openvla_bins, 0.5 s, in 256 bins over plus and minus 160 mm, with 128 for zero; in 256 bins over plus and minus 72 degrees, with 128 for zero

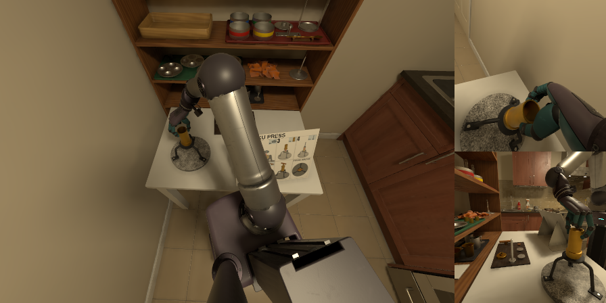R -230 -101 775, 0 52 86, -89 38 -23, 43, tips 15 17 124, 25 75 125, 7 75 125, -10 40 59, -21 40 54. Base. Camera 835, 0 -52 -86

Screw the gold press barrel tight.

129 128 128 128 179 211 74 128 128 128 128 128 128 128 128 128 128 129 126 128 129 125 128 128 128
